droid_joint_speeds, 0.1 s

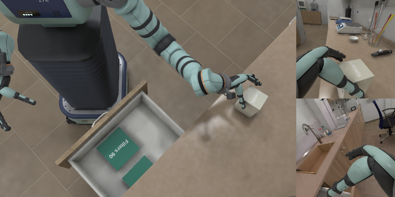R joints 113 48 -87 136 77 -110 -130, 446 -3 1167, 60 68 -41, 68 -71 -18, 81, tips 13 -10 103, 18 89 104, 3 90 105. L joints 14 31 38 104 8 -120 154, 334 693 1004, 45 63 -63, 81 -58 0, 81, tips 13 10 103, 18 -89 104, 3 -90 105. Torso joints 275. Camera 649 359 1952, -30 -1 -95, 0 100 -1

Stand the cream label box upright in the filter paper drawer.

[0.00, 0.01, 0.01, 0.00, 0.01, 0.00, -0.01, 0.00, 0.000, 0.000, 0.000, 0.000, 0.000, 0.000, 0.000, 0.000, 0.000, 0.08, 0.01, 0.00, -0.26, -0.18, 0.27, -0.06, 0.00, 0.000, 0.000, 0.000, 0.000, 0.000, 0.000, 0.000, 0.000, 0.000, -0.003]
